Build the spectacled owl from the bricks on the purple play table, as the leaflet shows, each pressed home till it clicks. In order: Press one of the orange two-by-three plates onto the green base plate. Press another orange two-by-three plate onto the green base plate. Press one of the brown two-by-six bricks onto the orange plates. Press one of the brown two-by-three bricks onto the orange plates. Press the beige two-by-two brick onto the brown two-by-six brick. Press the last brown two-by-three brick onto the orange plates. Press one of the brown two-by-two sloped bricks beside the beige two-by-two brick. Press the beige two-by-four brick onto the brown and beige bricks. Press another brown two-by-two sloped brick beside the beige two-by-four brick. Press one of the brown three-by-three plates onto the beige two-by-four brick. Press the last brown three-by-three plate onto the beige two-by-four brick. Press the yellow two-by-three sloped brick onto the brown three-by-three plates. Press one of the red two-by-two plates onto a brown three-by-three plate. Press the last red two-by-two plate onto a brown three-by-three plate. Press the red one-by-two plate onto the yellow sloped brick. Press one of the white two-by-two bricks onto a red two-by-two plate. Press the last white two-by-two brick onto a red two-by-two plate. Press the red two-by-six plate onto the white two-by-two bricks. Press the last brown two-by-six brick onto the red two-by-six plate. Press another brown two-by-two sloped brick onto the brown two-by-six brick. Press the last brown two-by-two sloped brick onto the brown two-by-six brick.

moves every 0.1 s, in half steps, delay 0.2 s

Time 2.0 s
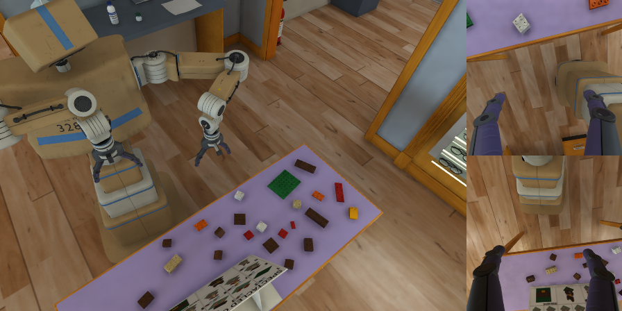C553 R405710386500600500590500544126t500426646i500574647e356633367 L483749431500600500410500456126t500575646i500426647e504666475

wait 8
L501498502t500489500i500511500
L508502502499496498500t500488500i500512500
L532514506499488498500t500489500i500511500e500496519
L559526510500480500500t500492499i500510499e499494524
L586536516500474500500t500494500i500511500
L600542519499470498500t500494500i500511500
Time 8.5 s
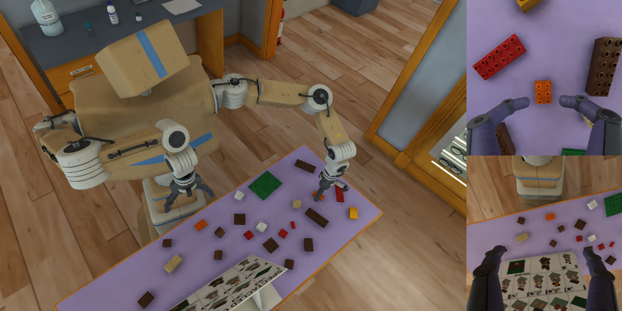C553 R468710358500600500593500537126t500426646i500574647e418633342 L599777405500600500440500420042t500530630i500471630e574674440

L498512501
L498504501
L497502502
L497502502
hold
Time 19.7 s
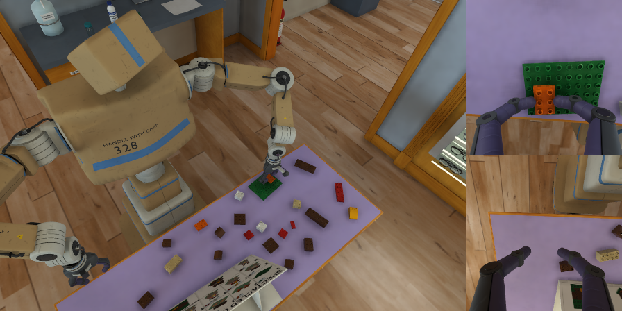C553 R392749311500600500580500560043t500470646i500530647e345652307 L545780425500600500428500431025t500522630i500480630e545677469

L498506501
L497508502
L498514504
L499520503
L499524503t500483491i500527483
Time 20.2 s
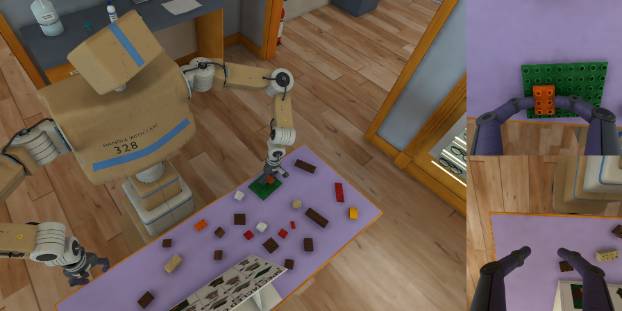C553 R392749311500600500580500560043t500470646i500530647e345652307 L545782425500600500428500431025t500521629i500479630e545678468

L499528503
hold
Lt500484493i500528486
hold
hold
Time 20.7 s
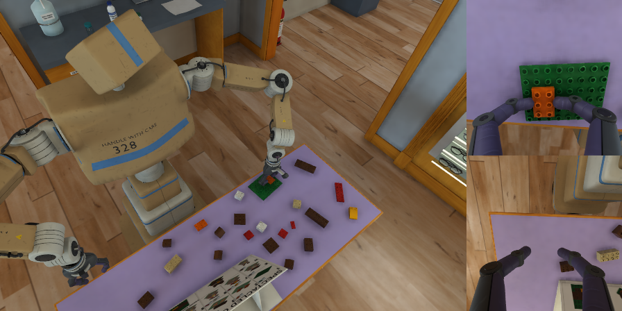C553 R391749311500600500580500560043t500470646i500530647e346652307 L545783425500600500428500431027t500521627i500478627e545679467

L499508506
L499498506
L499492506
L498492504
L498492504
Lt500482489
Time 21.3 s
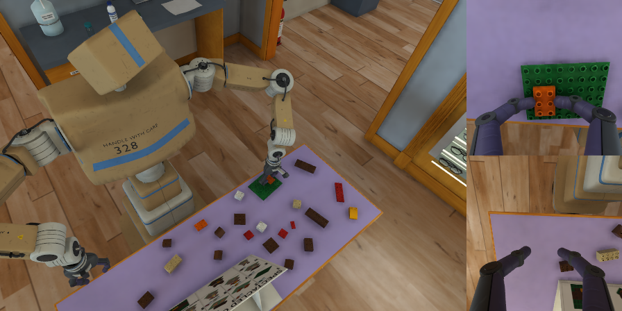C553 R392749311500600500580500560043t500470646i500530647e345652307 L546782425500600500428500431026t500522629i500480629e545679468

L498498501
L498502501
L498504501
L498506501
L499512503
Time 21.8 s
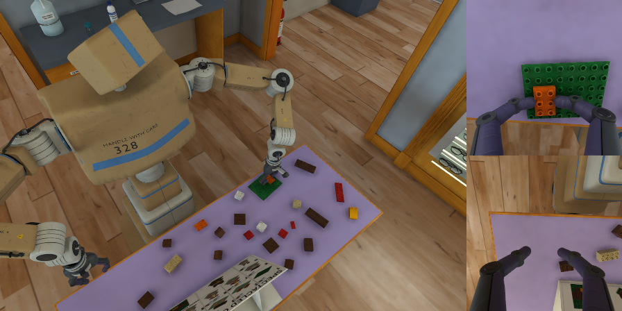C553 R392749311500600500580500560043t500470646i500530647e345652307 L545782425500600500428500431025t500522630i500480630e545679468

L499520503
L499524503
L499528503t500483492
hold
hold
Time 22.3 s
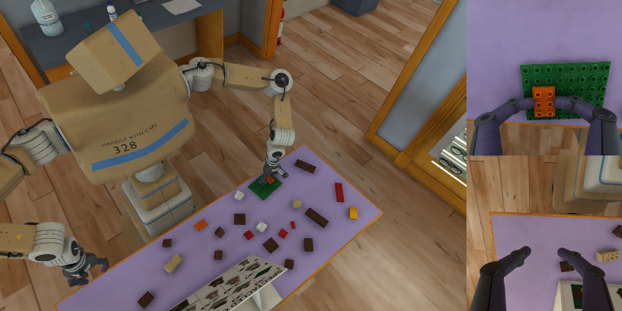C553 R391749311500600500580500560043t500470646i500530647e345652307 L545783425500600500428500431026t500521627i500479628e545679468

L500526504
hold
L500524504t500487495i500522491
L500514504t500496499i500508498
L500504504t500501500i500500501
L499498503t500503500i500497501
L499494503t500501500i500499501
Lt500502501i500497501
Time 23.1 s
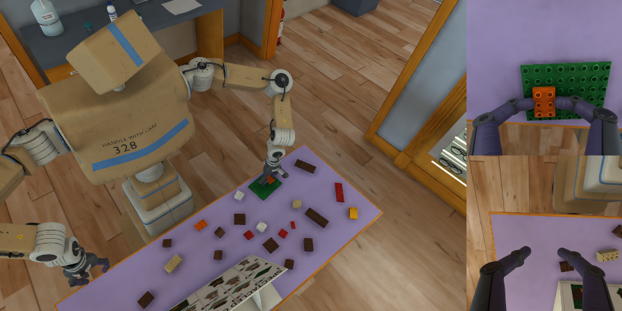C553 R392749311500600500580500560043t500470646i500530647e346652307 L545783425500600500428500431027t500522627i500479627e545679468

Lt500505501i500494501
L497496502t500505502i500494502
Lt500504502
Lt500502502i500497502
hold
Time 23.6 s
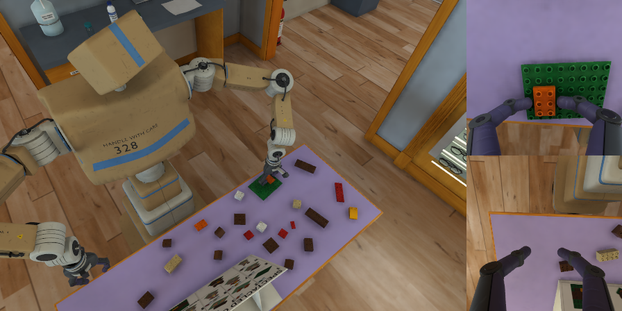C553 R392749311500600500580500560043t500470646i500530647e345652307 L545782425500600500428500431037t500528628i500474628e545679468

Lt500501501i500497502
L498496501t500501501
L498484501i500497502
L496474498
L479476482
L462488467i500501500
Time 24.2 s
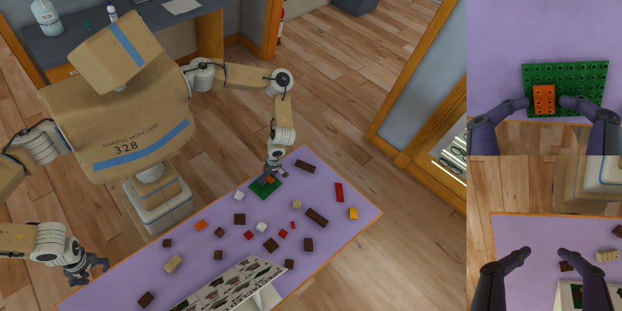C553 R392749311500600500580500560043t500470646i500530647e345652307 L545781425500600500428500431043t500530630i500470631e545678469

L467502471i500501499
L481512486
L493520497
L496526500
L497528502
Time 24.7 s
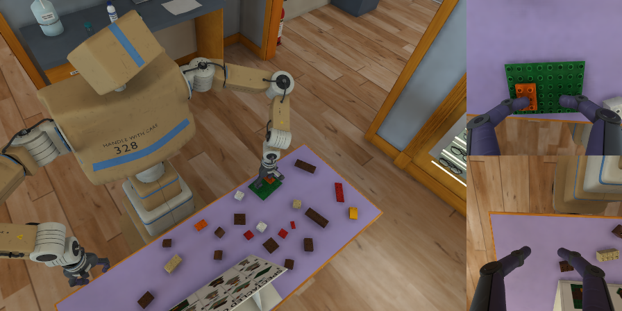C553 R392749311500600500580500560043t500470646i500530647e345652307 L540780420500600500428500431043t500530630i500470631e545679464

L497526502i500501503
L496524500i500501506
Li500501507
Li500502508
Li500502509
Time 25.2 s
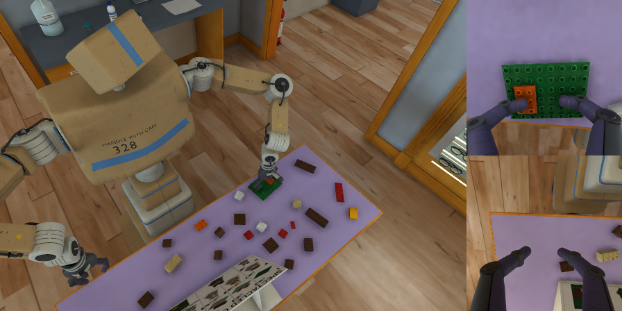C553 R391749311500600500580500560043t500470646i500530647e345652307 L540782420502600501428502431044t500530629i500469625e545681462

L497520502t500502501i500500510
L497502502i500500510
L496486500t500502501i500499511
L496478500i500498509
L498476501i500498505
L498480504i500499500
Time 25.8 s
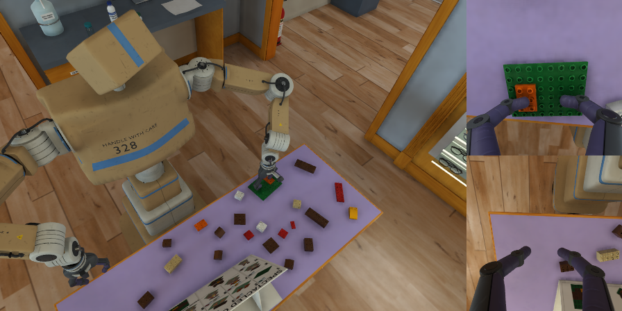C553 R392749311500600500580500560043t500470646i500530647e346652307 L540780420501600501428502431045t500532630i500470632e545680463

L493486500498498501500t500500499i500500495
L477486486500488500500i500501494
L456484469500474500500e500498460
L432484449500458500500
L414488436500446500500t500498500i500501499
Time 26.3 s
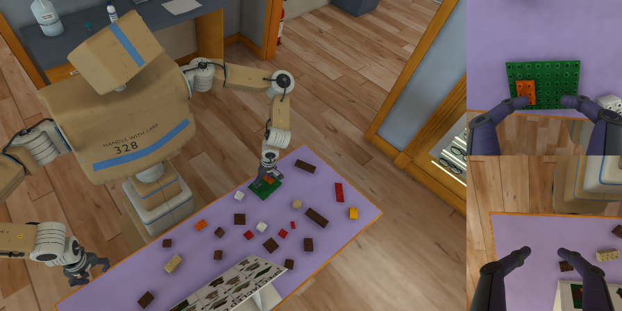C553 R392749311500600500580500560043t500470646i500530647e345652307 L538776419500600500430500429046t500532630i500469633e545678464

L402492427500440500500t500496500i500506498
L400494428500440500500t500498501i500501500e475514393
L397494428499438503500e464500383
L399494427498438501500t500501500e453494381
L402494427500438500500i500499500e443490384
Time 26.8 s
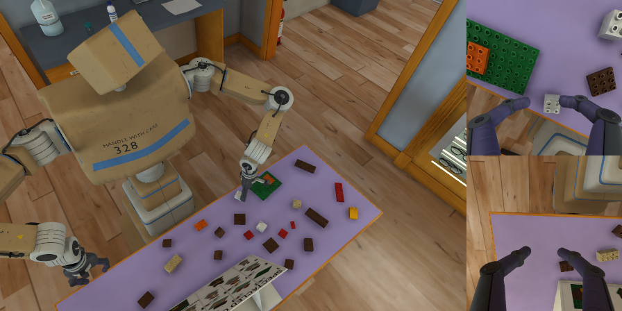C553 R392749311500600500580500560043t500470646i500530647e345652307 L517774402500600500469500405040t500529630i500473630e542681443

L402492427500438500500e432492389
L402492427500438500500e423490397
L404494431500438500500e417500411
L402496432498440501500e415500422
L411498438498444501500e416498435
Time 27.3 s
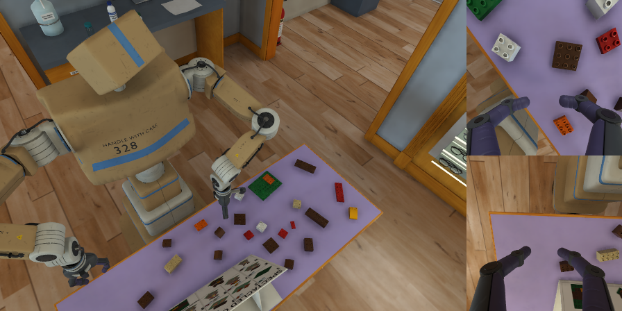C553 R391749311500600500580500560043t500470646i500530647e345652307 L492773383500600500522500403043t500530630i500471631e527679414

L434504452498458501500
L456510469498472501500
L480510487498486501500
L494506499
hold
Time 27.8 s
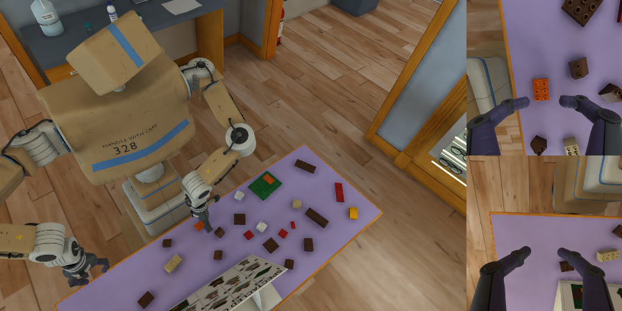C553 R391749311500600500580500560043t500470646i500530647e345652307 L472774368500600500561500421043t500530630i500471631e508680399

hold
hold
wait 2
L502498503
hold
hold
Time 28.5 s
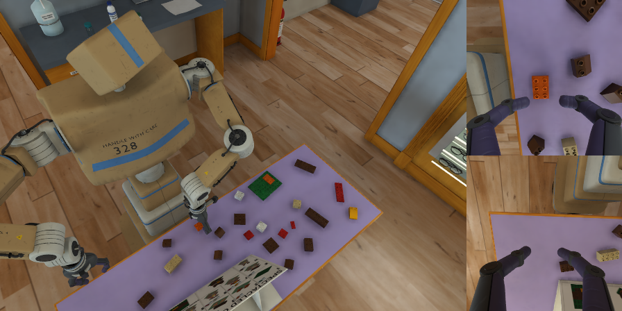C553 R391749311500600500580500560043t500470646i500530647e345652307 L471775368500600500562500422043t500530630i500471631e507681399

hold
L502500506
L501502509
L500514512500502500500
L500526512
L501534509
L500534504
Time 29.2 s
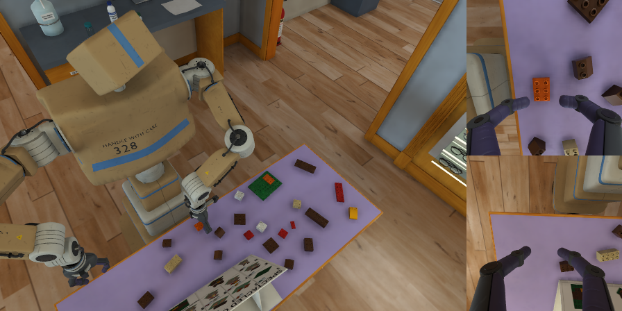C553 R391749311500600500580500560043t500470646i500530647e345652307 L472777369500600500562500422043t500530630i500471631e508682399

L499524503
L500512504t500494500i500505500
hold
Li500505500
Lt500497500i500505500
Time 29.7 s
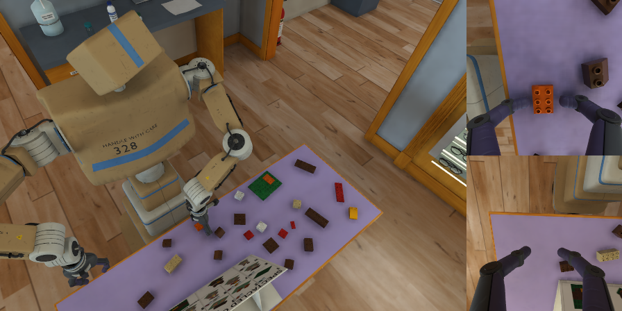C553 R391749311500600500580500560043t500470646i500530647e345652307 L472784370500600500562500421041t500529630i500471631e506687400

Li500505500
L501498502t500498500i500505500
Lt500497500i500505500
Lt500499499i500505498
hold
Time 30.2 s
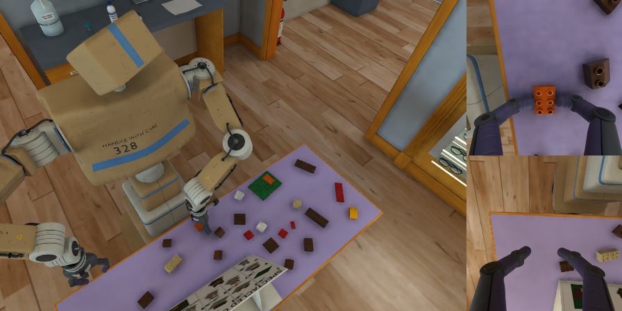C553 R391749311500600500580500560043t500470646i500530647e345652307 L472784370500600500562500421028t500523630i500479631e506687400

Lt500497498i500506497
hold
Li500505499
hold
L499498503
L499496503t500497499
L499490503
L503472505500502500500
L511454510500508500500t500495499i500507498
L532452525500522500500
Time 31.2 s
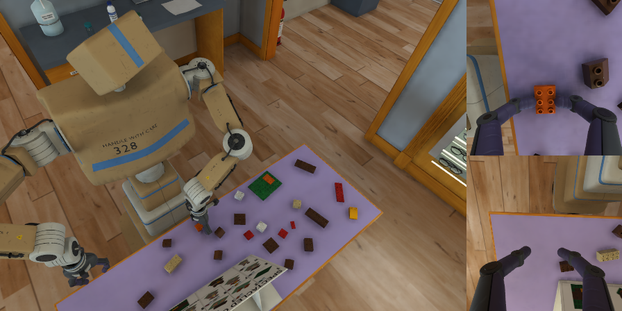C553 R391749311500600500580500560043t500470646i500530647e345652307 L472783370500600500562500421025t500523629i500481631e507686400

L555462541500538500500t500494498i500509496
L584478561500554500500
L597490571500564500500t500493497i500511495
L602496575500568500500t500492497i500512494e578468571
L602498575502570499500
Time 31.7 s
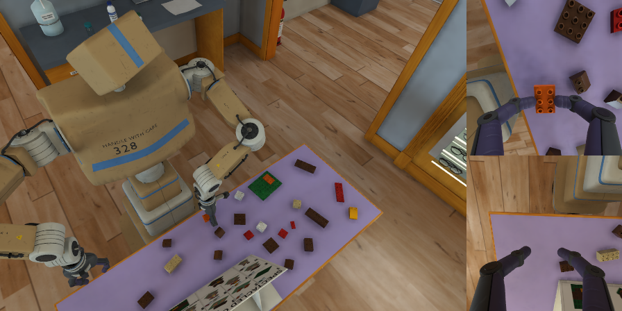C553 R391749311500600500580500560043t500470646i500530647e345652307 L483774377500600499540499408025t500522630i500481631e519679406

L606498577502572499500t500491496i500514493
L607500579500572500500
L607500579500572500500t500490495i500515492
L603500577502570499500e542488604
L599502570502568499500t500489494i500517491e531502601
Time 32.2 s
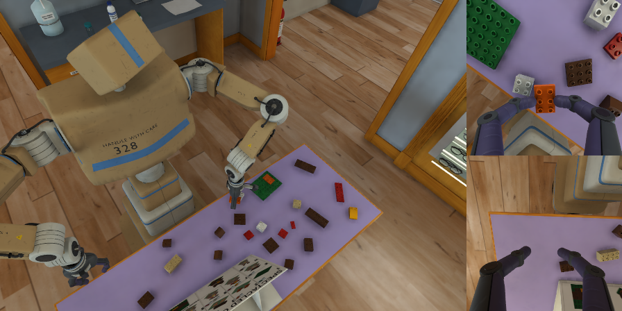C553 R391749311500600500580500560043t500470646i500530647e345652307 L509774397500600499478499402025t500522631i500481631e538671429

L588508565502560499500e521510593
L561516547500542500500t500488494i500518490
L536522527500526500500
L514518510t500487493i500520489
L502508503
